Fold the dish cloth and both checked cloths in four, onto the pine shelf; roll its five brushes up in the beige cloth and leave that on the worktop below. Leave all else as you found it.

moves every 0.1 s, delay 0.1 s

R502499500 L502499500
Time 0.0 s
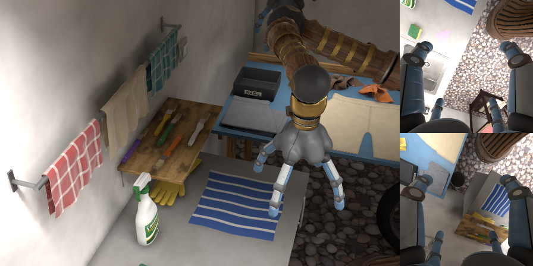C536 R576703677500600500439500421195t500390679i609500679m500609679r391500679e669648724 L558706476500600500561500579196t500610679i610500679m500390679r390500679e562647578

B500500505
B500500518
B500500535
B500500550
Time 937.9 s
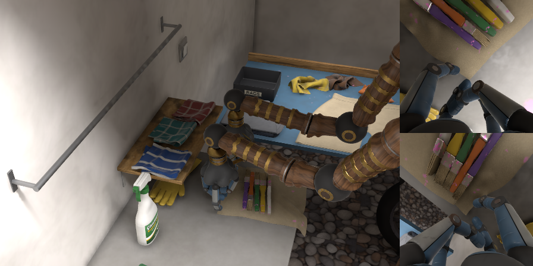C536 R535814630507600498406507532000t500534621i535500679m500535678r466500679e628748593 L518814576508600497595491471000t500467620i535500679m500501660r466500679e595739514

Lm500489508
Lt500499500m500489507
Rm500501500 Lt500499501m500489506
Lt500499503m500489506
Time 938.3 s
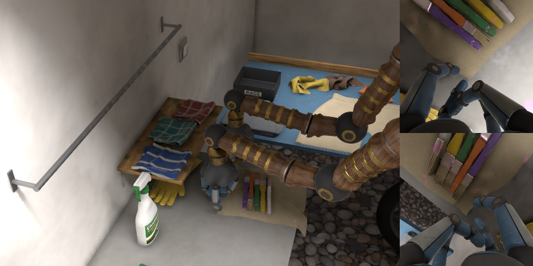C536 R535814630507600498406507532000t500534622i535500679m500542679r466500679e628748593 L518814576508600497595491471000t500466619i535500679m500490669r466500679e595739514

Lm500490505
Lt500500501m500490504
Lm500491503
Lt500500499m500491502
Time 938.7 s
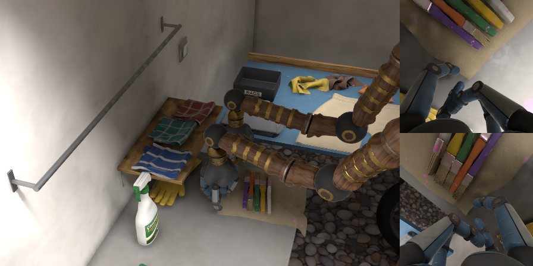C536 R535814630507600498406507532000t500534622i535500679m500542679r466500679e628748593 L518814576508600497595491471000t500466622i535500679m500480674r466500679e595739514

Lt500500498m500491502
Lt500500499m500491502
Lm500490502
L501500499500499501500t500500501m500490502
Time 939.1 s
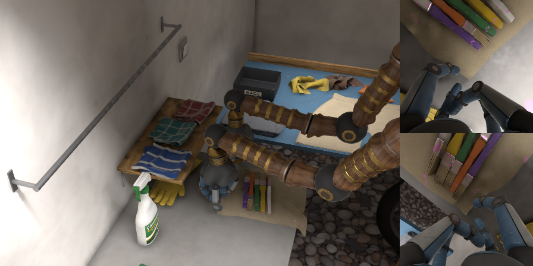C536 R535814630507600498406507532000t500534622i535500679m500542679r466500679e628748593 L518814576508600497595491471000t500466620i535500679m500468677r466500679e595739514

R500503498501500503500 L502503500501499504500m500491502
R500508497503499507500t500500501 L503507501502500507500t500500501
R502510496503499508500 L504509501503499509500
R502510496503499509500t500500499 L503509501503499510500
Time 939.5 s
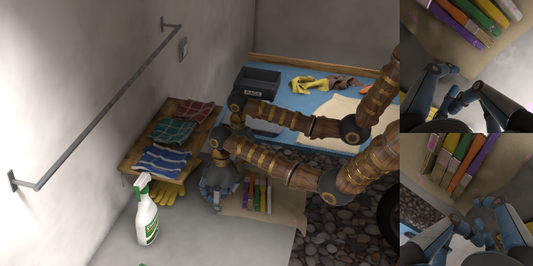C536 R535817630501600500405501532000t500534622i535500679m500542679r466500679e631750592 L518817577501600499596499472000t500466621i535500679m500458679r466500679e598741512

R501510496504499509500t500500499 L503509502503499510500
R500509497504499509500 L503509502503499509500
R500506498 L502506500502500506500
R500502498501500502500 L501502500
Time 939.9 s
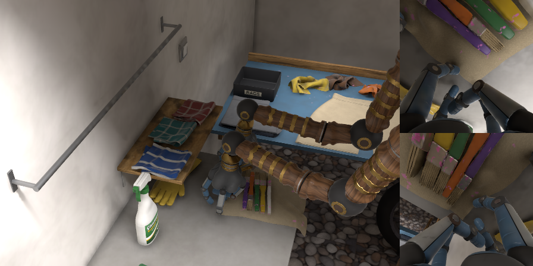C536 R534821629489599505406488530000t500534621i535500679m500542679r466500679e640752588 L519821578487599503596513474000t500466622i535500679m500458679r465500679e604745505

Rt500500501 L500500499501500500500
hold
hold
hold
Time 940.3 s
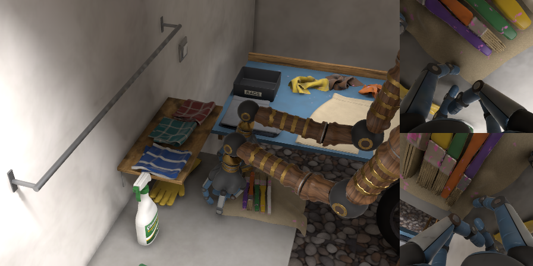C536 R534821629488599505406487530000t500534622i535500679m500542679r466500679e641753588 L518821578487599504595514473000t500466621i535500679m500458679r465500679e604746504

R501500499t500500499 L501500499
Lt500500501
R500500499 L500500499
R500501499t500500501 L500501499
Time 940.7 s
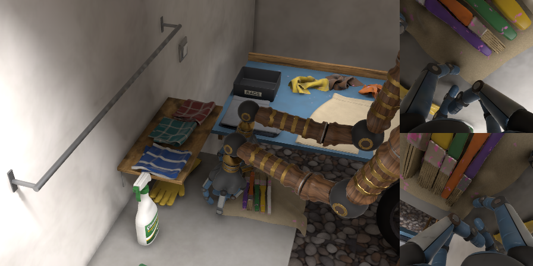C536 R534822629488599505406487530000t500535621i535500679m500542679r466500679e641753588 L519821578487599504595514473000t500466622i535500679m500458679r465500679e604746504

Ri501500500
Rt500499500 Lt500500499
R501501499t500500499i502500500 L500501499i500501500
Ri503500501
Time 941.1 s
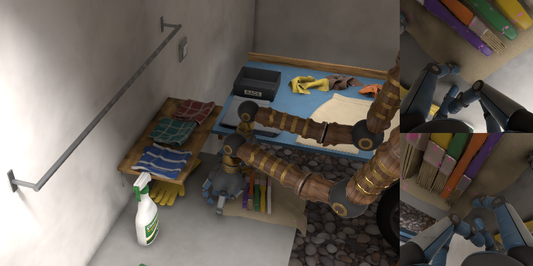C536 R534822629488599505406487530000t500534622i534500678m500542679r466500679e641752588 L518822579487599504595514473000t500465622i535500679m500458679r466500679e604746505

R501501499i503501501 Lt500500501
R501502499i503501502 L501501498i501501501r499500501
Rt500500501i504501502 L501502498
Ri503501503r499499500 Li502500501r498500502
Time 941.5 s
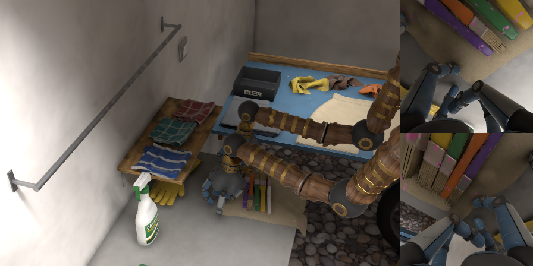C536 R534822629487599505406486530000t500534621i535500678m500542679r466500679e641752588 L518822579487599504595514474000t500465622i534500679m500458679r466500679e604746505

Lt500500499
Ri502500502r499500500 Lr497500502
Ri503500502
Ri504500502
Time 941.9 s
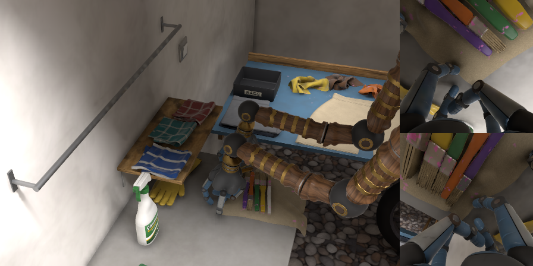C536 R534822629487599505406486530000t500535622i534500679m500542679r465500679e641752588 L518822578487599504595514474000t500465621i535500679m500458679r466500679e604746505

Ri505499502
R501502500500500500500i506499502
R501502500499500500500i507500502
Rt500500499i508500502
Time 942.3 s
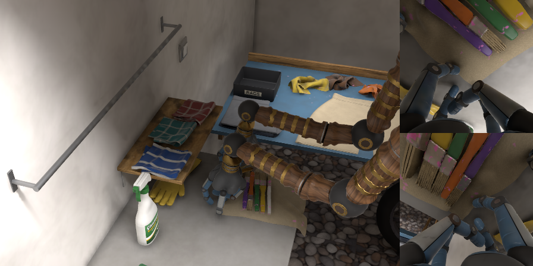C536 R534822629487599504406487530000t500534622i534500679m500542679r465500678e641752588 L518822578487599504595514474000t500465621i535500679m500458679r466500679e604746505

Rr500500501
hold
Ri506500502r499499502
Ri504500502r498499502
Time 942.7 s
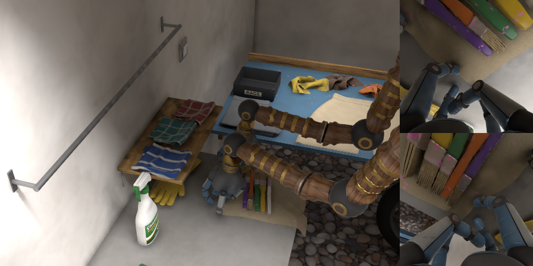C536 R534822629487599503406487531000t500535621i537500679m500542679r466500679e640752588 L518822578487599504595514473000t500465621i535500679m500458679r466500679e604746505

Rt500500501i502501502r497499502
Ri499501501r496499502
hold
hold
R501503499
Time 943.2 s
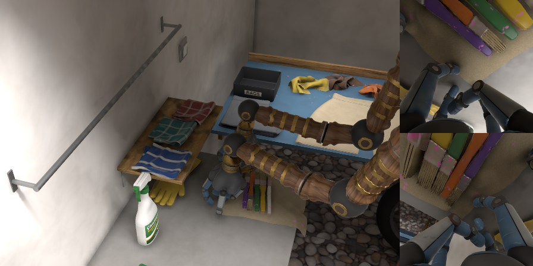C536 R534822629487599504406487530000t500535622i536500680m500542679r466500679e640752588 L518822578487599504595514474000t500465621i535500679m500458679r466500679e604746505

hold
hold
Li494500501r506500501
hold
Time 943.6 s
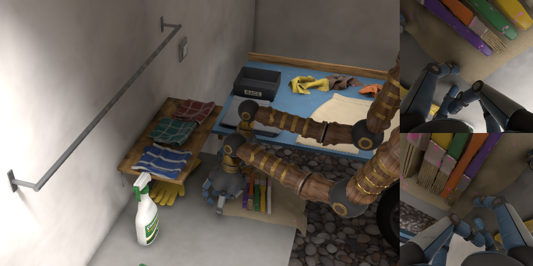C536 R534822629487599504406487530000t500535622i536500680m500542679r465500679e640752588 L518822578487599504595514474000t500465621i535500679m500458679r466500679e604746505

hold
Li499500501r501501501
Li502500501r498501502
Lt500500502i504500502r496501503
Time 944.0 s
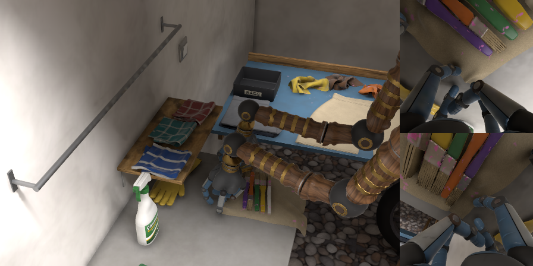C536 R534822629487599504406487530000t500535622i536500680m500542679r465500679e640752588 L518822579487599504595514473000t500465621i530500680m500458679r472500680e604746505

Lt500500501i506500502r494500503
hold
hold
L501503499
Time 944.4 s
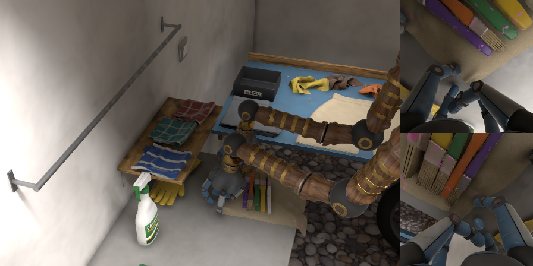C536 R534822629487599504406487530000t500535622i536500680m500542679r465500679e640752588 L518821579487599504595514473000t500465622i531500680m500458679r472500680e604746505

L501502500
L502502501
L502502502
L502502502
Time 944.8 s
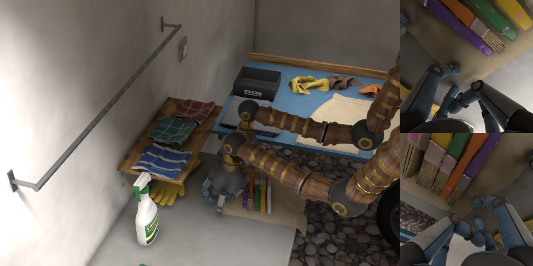C536 R534822629487599504406487530000t500535622i536500680m500542679r465500680e640752588 L519821579487599504595514474000t500465622i533500681m500458679r470500681e604745505

L502502502t500500499i500500501r498500501
L502502502i497500500r500500501
Li495500500r502500500
L502501499i495500499r503500499
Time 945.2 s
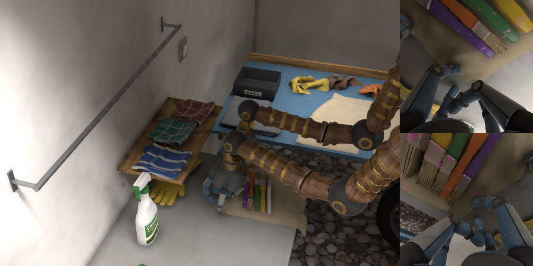C536 R534822629487599504406487530000t500534622i536500680m500542679r465500680e640752588 L519821580487599503595514474000t500465622i533500682m500458679r467499682e604745506

Li498500501r498500501
R501499499 L501499499500500500500t500500502r499501501
L500499499t500500501i500500501r500500501
Ri499500499r501501498 Li498500500r502500500
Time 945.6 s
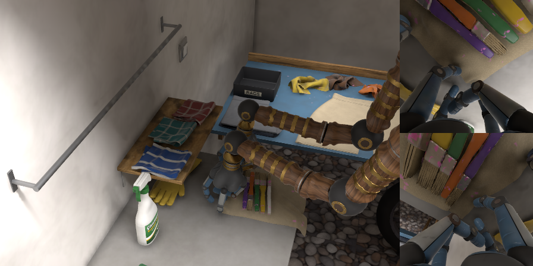C536 R534821629487599504406487530000t500535622i536501680m500542679r464499680e640752588 L519821580487599503595514474000t500465623i529500682m500458679r468500682e604745506

R501500499 Lt500500499i497500500r503500500
Rt500500499 Li496500500r503500500
hold
Ri500499500r499500501 Li497500500r503500500
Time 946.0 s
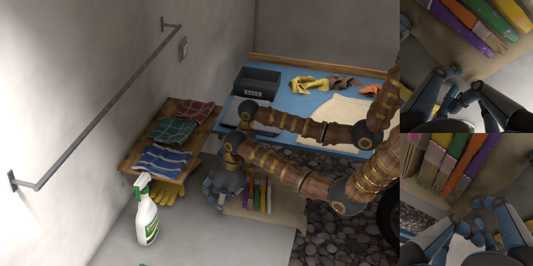C536 R534822629487599504406487530000t500535622i535501679m500542679r466500678e640752588 L519821580487599503595514474000t500465622i527500682m500458679r471499682e604745506

Lt500500501i497500500r503500500
Li491500498r506501500
Rt500500501 Lt500501500i490500497r508501499
L501500499i490500496r508502498
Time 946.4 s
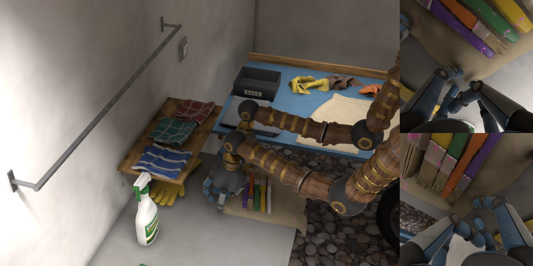C536 R534822629487599504406487530000t500535622i535500679m500542679r465500679e640752588 L519821580487599503595514474000t500465623i521500681m500458679r475499683e604745506

Li489500496r510502497
Li490500496r511501496
Li490500496r511499495
Li493500497r511499495
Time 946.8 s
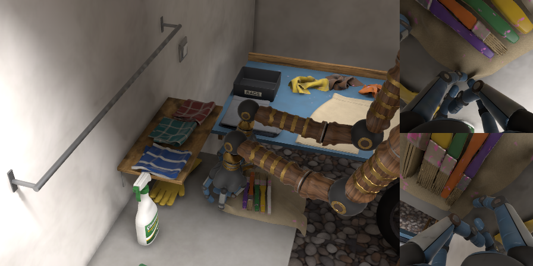C536 R534822629487599504406487530000t500535622i535500679m500542679r465500679e640752588 L519821580487599503595514474000t500466622i509500677m500458679r486501679e604745506

Lr509499496
Lr509499496
hold
Rt500500499 Lr508499495
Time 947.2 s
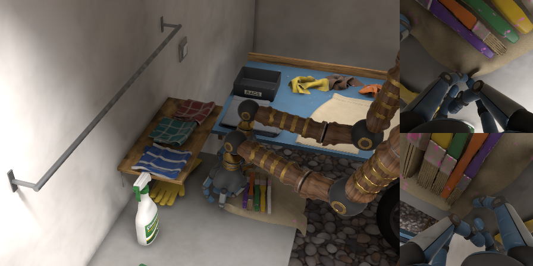C536 R534822629487599504406487530000t500535622i535500679m500542679r465500679e641752588 L519821580487599503595514474000t500466622i508499677m500458679r489501679e604745506

Lt500500499
Lt500500498
hold
hold
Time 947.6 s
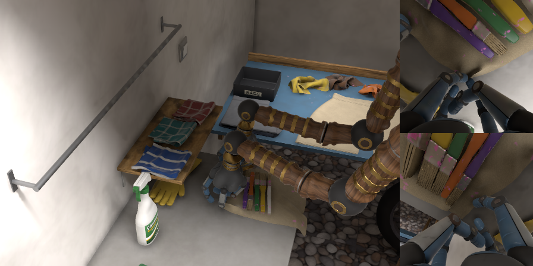C536 R534822629487599504406487530000t500535621i535500679m500542679r465500679e641752588 L519821580487599503595514474000t500466621i508499677m500458679r489501678e604745506

Rt500500501 Lt500500501
hold
hold
hold
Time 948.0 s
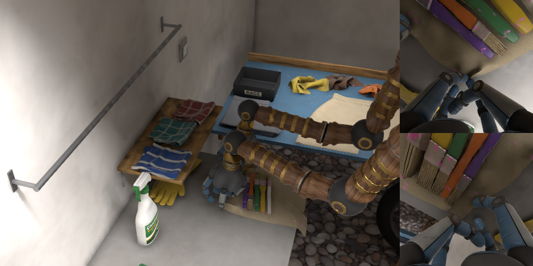C536 R534822629487599504406487530000t500535622i535500679m500542679r465500679e641752588 L519821580487599503595514474000t500466621i508499677m500458679r489501678e604745506

Ri494500501r506500501
Lt500500499
Ri494500501r506500501
Rt500500501i494500500r506500500
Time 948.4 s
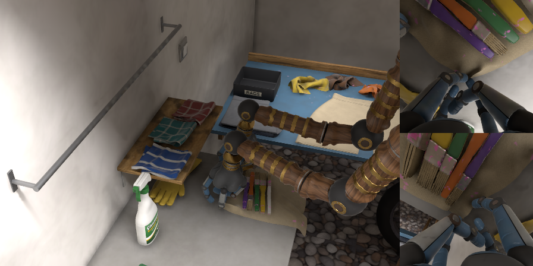C536 R534821629487599504406487530000t500535622i532500680m500542679r468501680e641752588 L519821580487599503595514474000t500466621i508499677m500458679r489501678e604745506

Ri494501500r506499500
Rt500500499i494501500r506499500 Lt500500501
Ri494501500r506500500
Ri494500500r506500500
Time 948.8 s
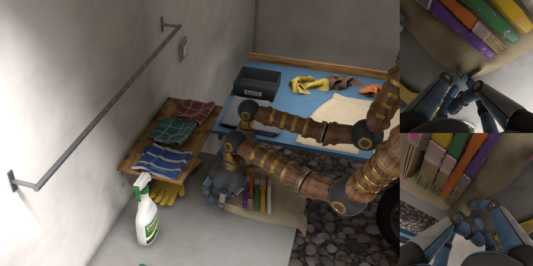C536 R534821629487599503406487530000t500535622i525501680m500542679r476500680e640752588 L519821580487599503595514474000t500466621i508499677m500458679r489501678e604745506

Ri494500500r506500500
Ri494499500r506500500
Rt500500501i494498499r507500499 Lt500500499
Ri494497499r508500498
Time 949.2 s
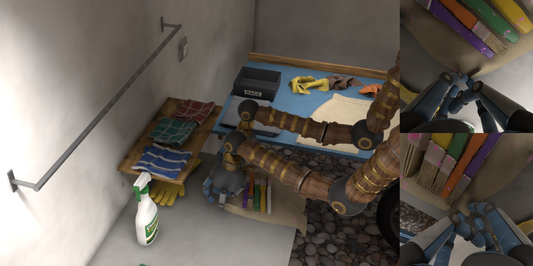C536 R534821629487599503406487530000t500535622i518501681m500542679r483500680e640752588 L519821580487599503595514474000t500466622i508499677m500458679r489501678e604745506

Rt500499500i494497499r509500496
Ri493498499r509500496
R500500498i492499498 Lt500500501
R500501496
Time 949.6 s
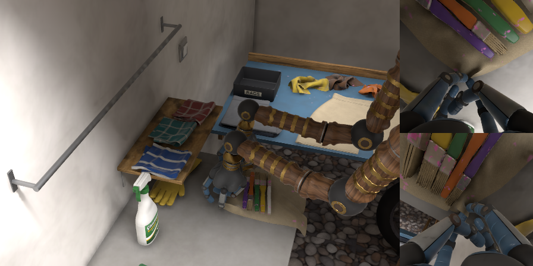C536 R534821629487599503406487530000t500534622i514499680m500542679r490500678e640752588 L519821580487599503595514474000t500466620i508499677m500458679r489501678e604745506

R500501496
R500500496
R499501495
R499501495t500500499 Lt500500499
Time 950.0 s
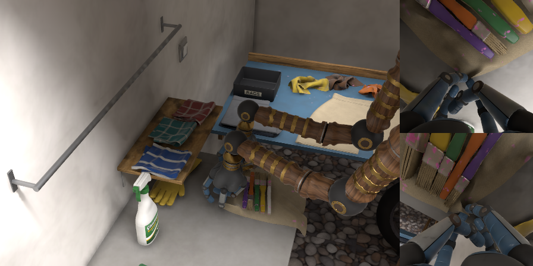C536 R533821628487599503406487531000t500534622i510498680m500542679r491500677e640752588 L519821580487599503595514473000t500466622i508499677m500458679r489500678e604745506

R500500496t500500498i497500498
Lt500500499
Rt500501500
Rt500500501 Lt500500501
hold
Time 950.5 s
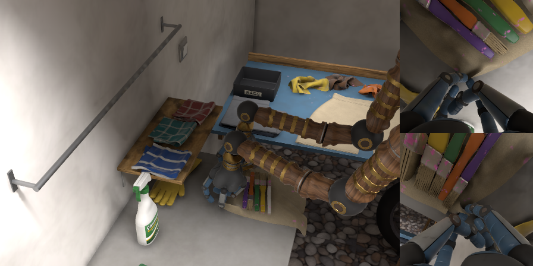C536 R533822627487599504406487530000t500534621i510498679m500542679r491500677e640752588 L519821580487599503595514474000t500466621i508499677m500458679r489500678e604745506

Rt500500501
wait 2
Rt500500499 Lt500500499
Rt500500498
Rt500500499i489501493r506500496 Lt500500499
Ri487502493
Rt500500501 Lt500500501
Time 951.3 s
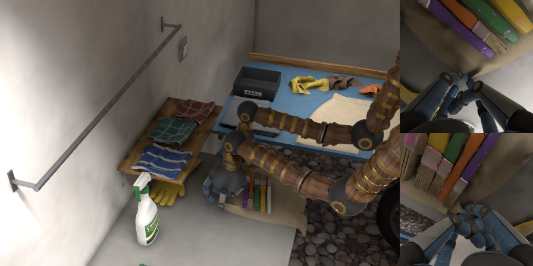C536 R533822627487599503406487530000t500534621i510498679m500542679r491501677e640752588 L519821580487599503595514474000t500466620i508499677m500458679r489500678e604745506

Rt500500501i488502493
hold
R500500499i488502493
hold
Rt500500499i488502493r507499497 Lt500500499
hold
Lt500500499
hold
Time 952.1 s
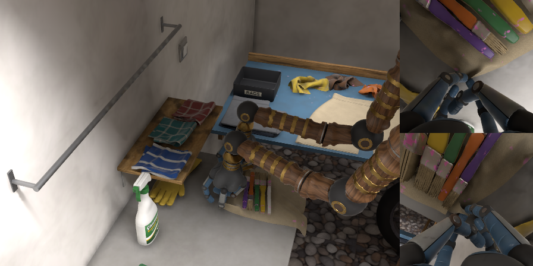C536 R533822627487599503406487530000t500534621i509499679m500542679r490501678e640752588 L519821580487599503595514474000t500466621i508499677m500458679r489500678e604745506

Rt500500501 Lt500500501
hold
R501499499
R500497499501500501500 L501497499501500501500
R500496498501499502500 L502495498
R501494498501499502500t500500499 L503494498500500502500t500500499
R501493498501499502500 L503494499501499502500
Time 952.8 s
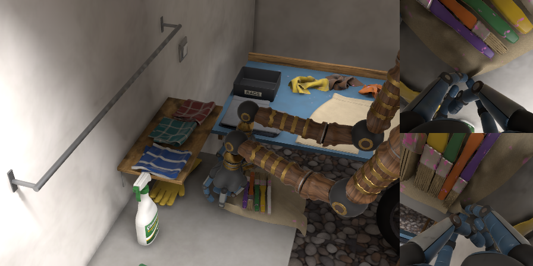C536 R533821627486599504406485530000t500534622i509499679m500542679r490501678e641753587 L519820580486599504595515474000t500466622i508499677m500458679r489500678e605746505

R501493498501499503500 L503493499501499502500t500500499
R501493499501498503500 L504493498501500503500
R501492499501498503500t500500501 L505492498501500503500t500500501
R501491499501499503500 L505492498501499503500
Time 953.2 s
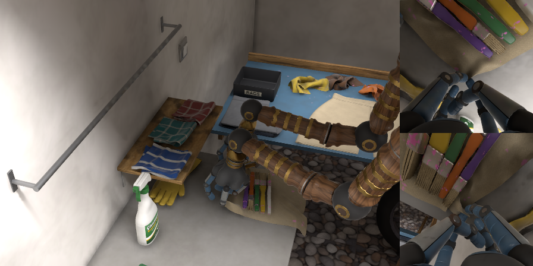C536 R533818627482598505406481528000t500535621i509499679m500542679r490501678e644753586 L520817580482598505595519475000t500466620i508499677m500458679r489500678e607747502

R502492498501499503500 L505491498501499503500
R502492498501499504500 L506492497501499504500
R503492499501499504500 L507492497501499504500
R503491499501499504500t500500499 L507491498501500504500t500500499
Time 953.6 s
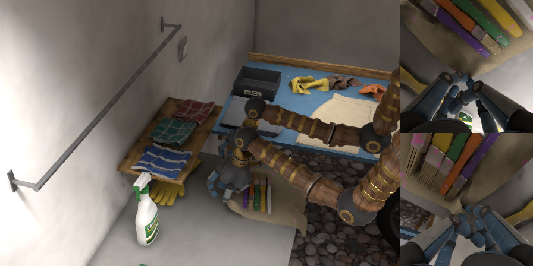C536 R533815627477597506406476526000t500534622i509499679m500542679r490501678e647754585 L522814580477597506594524476000t500466622i508499677m500458679r489500678e610749499

R504492498501498504500 L507492498501500504500
R505492498501498504500 L508492498501499503500t500500499
R505492498501499504500 L508493497501499503500
R506493498501499503500t500500501 L508493497501499504500t500500501
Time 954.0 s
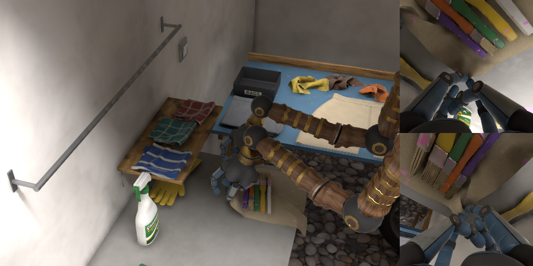C536 R534812626472596507407471523000t500535621i509499679m500542679r490501678e652755583 L525811579472596507593529477000t500466621i508499677m500458679r489500678e613750494

R506494499501499503500 L508493497500499503500
R505495499501500503500 L507493497500500503500
R505495498501500503500 L507494498501500503500
R505495498501499503500 L507495498501499502500
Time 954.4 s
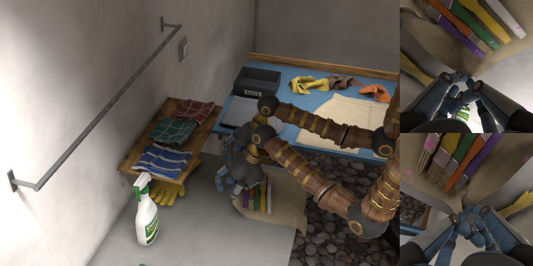C536 R536809626466594508409466522000t500535622i509499679m500542679r490501678e656755582 L528807578466594508591534478000t500466622i508499677m500458679r489500678e615752490

R504496499t500500499 L506496498500499502500t500500499
R503497499 L504497498
R502498499500500501500
L501499499
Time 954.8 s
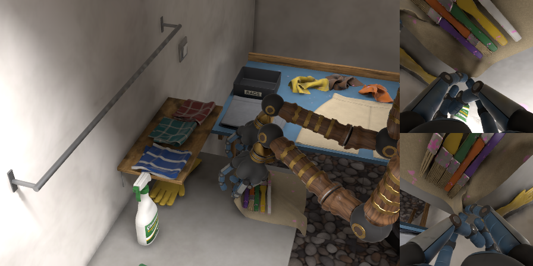C536 R538807626464593508409463521000t500535621i509499679m500542679r490501678e659755581 L530806578464593508590537480000t500466621i508499677m500458679r489500678e616752488

Rt500500501 Lt500500501
hold
hold
hold
hold
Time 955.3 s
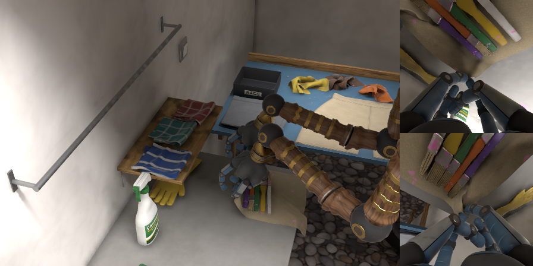C536 R538807626463593508410462521000t500535622i509499679m500542679r490501678e660755580 L530806578464593508591537479000t500466622i508499677m500458679r489500678e616752488

Rt500500499 Lt500500499
hold
Lt500500499
hold
Rt500500501 Lt500500501
L502499499501500501500
R502498498501499501500 L503498498
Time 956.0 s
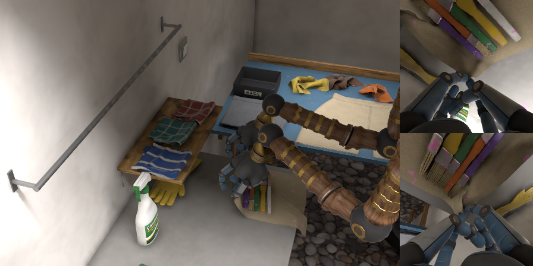C536 R538807626463593508410462521000t500535621i509499679m500542679r490501678e660755580 L530806578464593508590537480000t500466621i508499677m500458679r489500678e616752488

R503496498501499502500 L504497498500500502500
R504496498 L505496498500499502500
R505496498500500502500t500500499 L505496498501499502500t500500499
R505496498501499503500 L505496497501500502500
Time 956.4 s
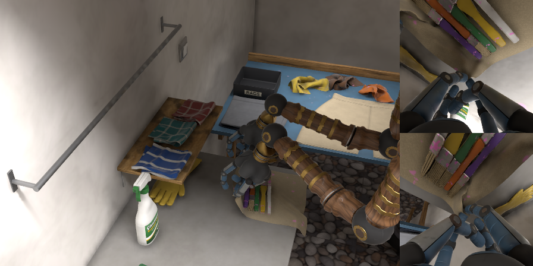C536 R539806626461592509410460520000t500535622i509499679m500542679r490501678e661755580 L532805578461592509590540481000t500466622i508499677m500458679r489500678e617753486

R505496498501499503500 L506496497500499503500t500500499
R505495498501500503500 L507495498501499503500
R507496498501500503500t500500501 L508495498501500503500t500500501
R507495498500499503500 L508496497500499503500
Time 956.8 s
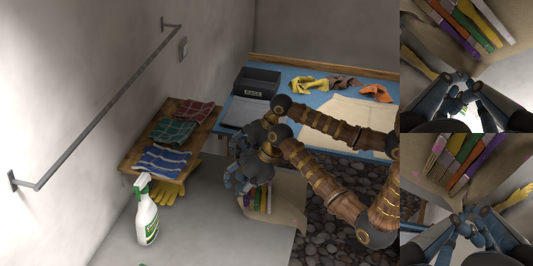C536 R541805625457590509412456518000t500535621i509499679m500542679r490501678e666755578 L534803577457590509588544482000t500466620i508499677m500458679r489500678e618754483

R507494498500499503500 L507495498501499503500
R507496498501499503500 L508495498501499503500
R507496498501499504500 L509496497500499504500
R508495498501499504500t500500499 L509496497501499504500t500500499
